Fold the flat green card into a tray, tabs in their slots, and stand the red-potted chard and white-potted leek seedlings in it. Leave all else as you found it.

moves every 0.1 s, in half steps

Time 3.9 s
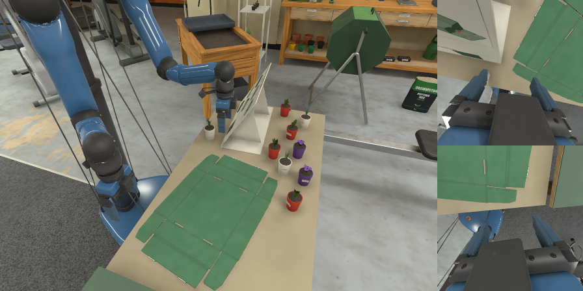C541 R425654363500600500474500403094e381619424 L504650460500600500474500404094e440608506

R496504496 L496500496
B502497496
R496500498 B507491489
B514485481
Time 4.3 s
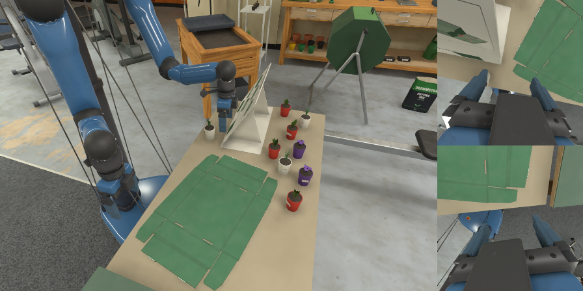C541 R426653363500600499473499404094e381619425 L505650459500600499473499404094e441608506

B521479471
B529473460
B535470453
B536472454
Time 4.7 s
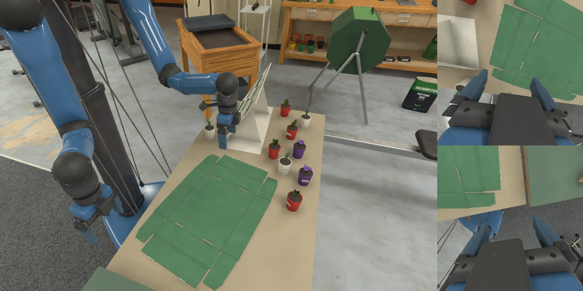C541 R417654341501600500462500408094e382619412 L507649427501600500462500408094e451608487

B532478459
B528482462
B524484465
B520484469
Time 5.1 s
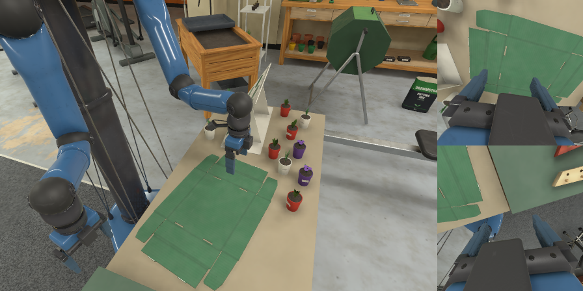C541 R413653325499600500451499413094e384619398 L512650400499600500451499413094e462608463

B515486475
B511490483
B506496492
hold
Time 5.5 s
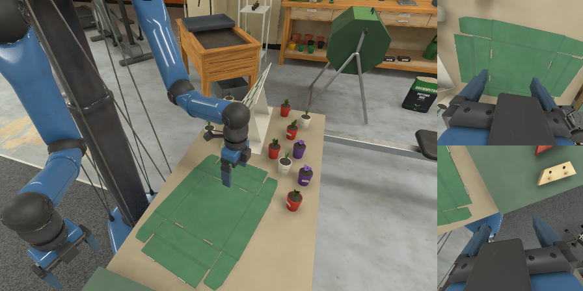C541 R408654318500600500448500415094e383619392 L510650388500600501447500415094e464608453

hold
hold
hold
hold
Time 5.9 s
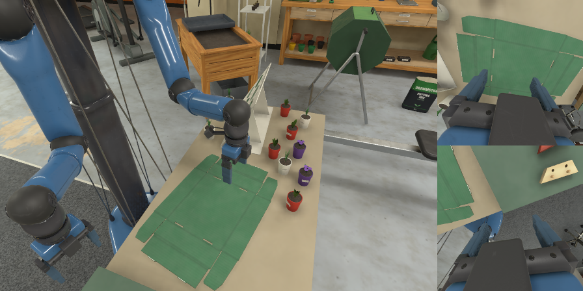C541 R408653320500600499448499415094e383619392 L510649391500600500448499415094e464608453

L501504494
hold
hold
hold
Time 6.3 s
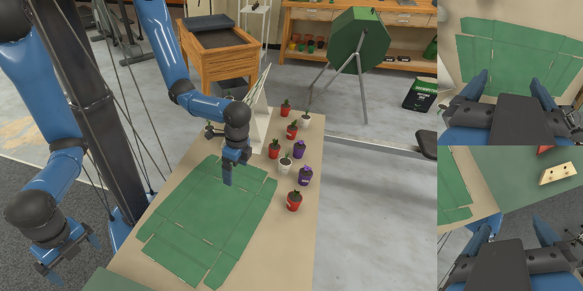C541 R408654319500600500448500415094e383619392 L511650390500600500447500415094e464608453

R512500517497492496496 L508500493498514499460
R523502525495484493500 L515502479497528496460
R528504529495482493500 L520502474496534496460
R533504532495480493500 L519502476497534496500
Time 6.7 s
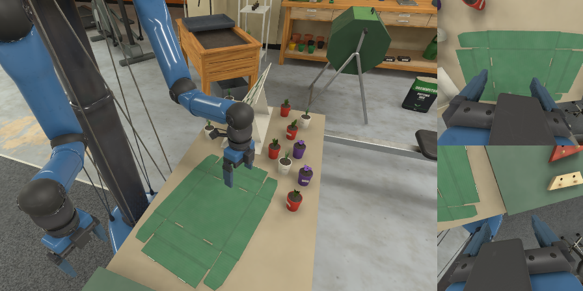C541 R413654325504600496458498409090e382619397 L514650386502600498431499427091e466607451

R543502544499474493500 L521502477496534496500
R554502558504466493500 L519502476496534496460
R558502563504464493500 L519502476497534496460
R558502563506464492500 L519500476496534496460
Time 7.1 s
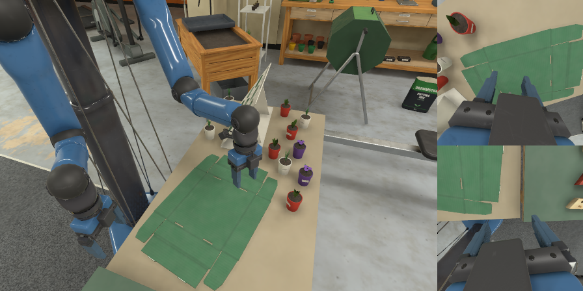C541 R425654337510600499481501402090e379619402 L518650381503600494415500448048e469604447

R557502560506462492500 L519502476496532496460
R559502561506462492500 L520502474496532496460
R558502563505464494500 L519502476497534496500
R557502564505464494500 L519502476497534496500
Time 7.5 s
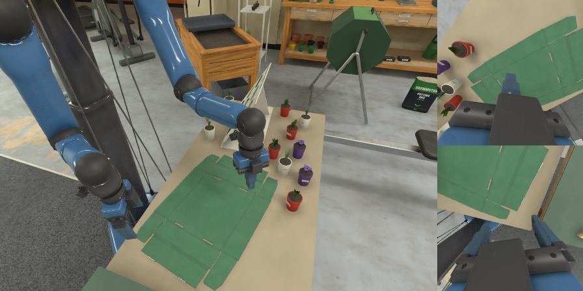C541 R438653350513599507510505401090e377619402 L522650375504599491404501471000e471601444

R557502564506462492500 L519502476496534496500
R558502563504462491500 L519500476496532496500
R558502563503464490500 L518502478496532496500
R558500563503464490500 L516506477496534496500
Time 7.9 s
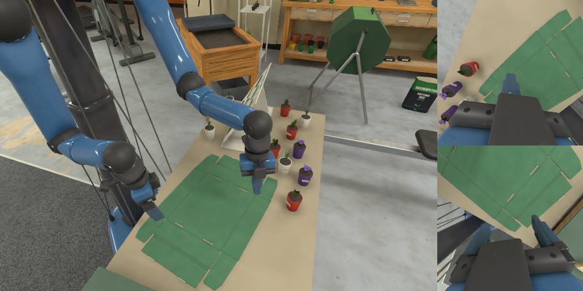C541 R451654365517598513538506408090e377619400 L526650370504599486400504496000e475598441

R559500561504464491500 L514512480497534496500
R558502563504464491500 L516514481497532496500
R558508563503464490500 L514520480496532496500
R558512563504462488500 L513522482496534496500
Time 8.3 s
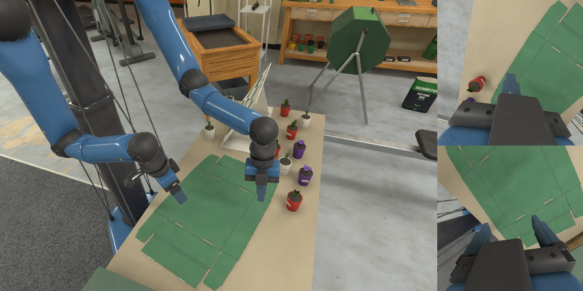C541 R463654378518596520562505422090e381619397 L530653365503598483403507522000e478594438

R556516562504462488500 L512522484496534496500
R556518562503464490500 L512522484496534496500
R556518562503464490500 L511522483497534496500
R553516555504466491500 L511522483497530496500
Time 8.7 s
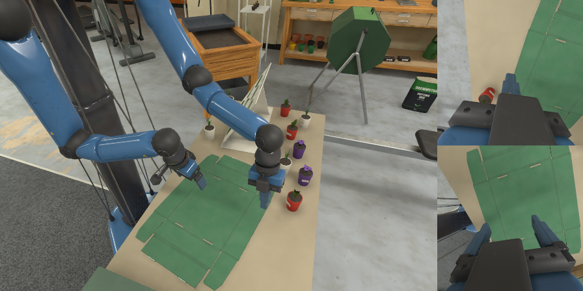C541 R476658392518594527582501443090e388619395 L532658362501598480412511546000e481589435

R532510534503480495500 L507514490497518496500
hold
hold
R498502499
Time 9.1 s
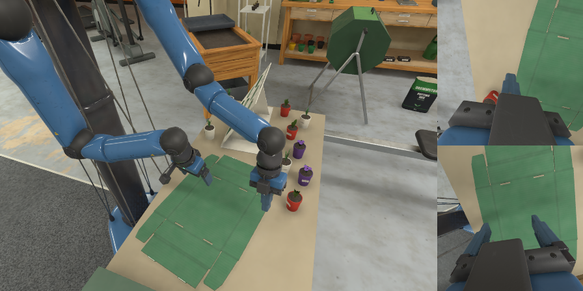C541 R478658395518594529585500447090e391619394 L533659361501598479414512550000e482587434

hold
hold
R503504499 L501506498
R501504498 L502506496
